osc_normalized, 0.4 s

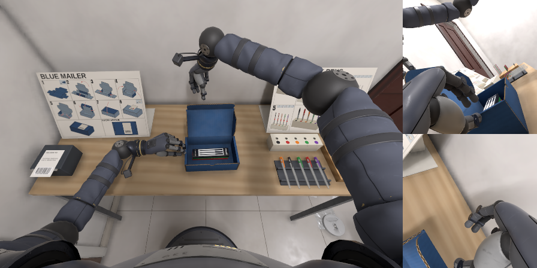R 637 7 232, -22 -11 -97, 86 44 -25, 51, tips 15 14 124, 23 80 125, 7 80 126, -10 40 66, -21 39 59. L 454 81 85, 9 -78 -62, -7 61 -79, 16, tips 15 -31 124, 23 -62 125, 6 -62 126, -10 -40 66, -21 -39 59. Base. Head 0 54. Camera 123 0 672, 58 0 -81, 0 -100 0

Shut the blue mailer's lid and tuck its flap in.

[-0.083, -0.003, -0.021, 0.001, -0.001, -0.013, -0.06, 0.000, 0.000, 0.000, 0.000, 0.000, 0.000, 0.000, 0.000, 0.000, 0.000, 0.000, 0.000, 0.000, 0.000, 0.000, 0.001, 0.003, -0.147, 0.000, 0.000, -0.014, 0.68, 0.000, 0.000, 0.000, 0.000, 0.000, 0.000, 0.000, 0.000, 0.000, 0.000, 0.000, 0.000, 0.000, 0.000, 0.000, 0.000, 0.000, 0.000, 0.000, 0.000]
